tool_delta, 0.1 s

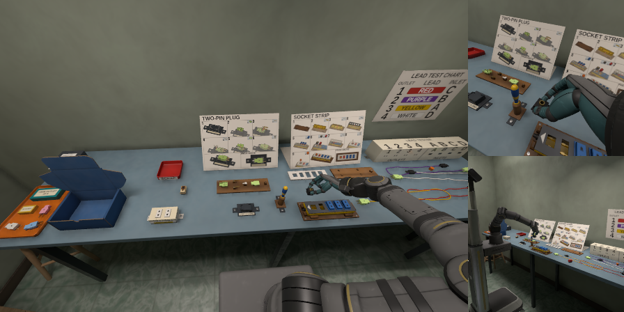R 312 570 419, -59 81 -2, -4 -1 100, 7, tips 15 26 105, 13 54 105, 5 38 53. Base. Camera 724, 0 68 73, 100 0 0

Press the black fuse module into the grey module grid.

R458495522502499499493t499524490i505477490m500500500 B500500500
